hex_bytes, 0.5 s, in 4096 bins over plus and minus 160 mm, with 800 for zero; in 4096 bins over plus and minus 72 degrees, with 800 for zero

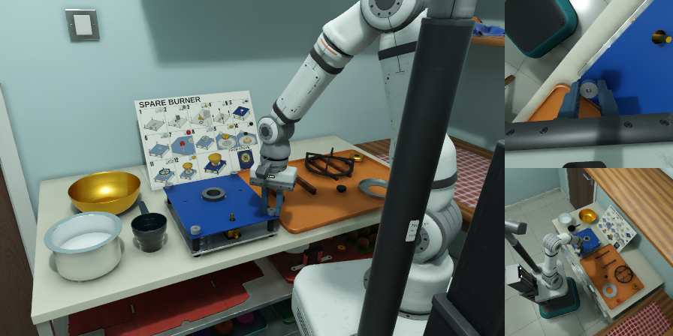R 64 504 828, 0 100 -1, -96 1 29, 24. Base. Camera 585, 1 42 91, 100 -3 0

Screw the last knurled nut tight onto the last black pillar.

8037F48057FB802E97DAD800800800
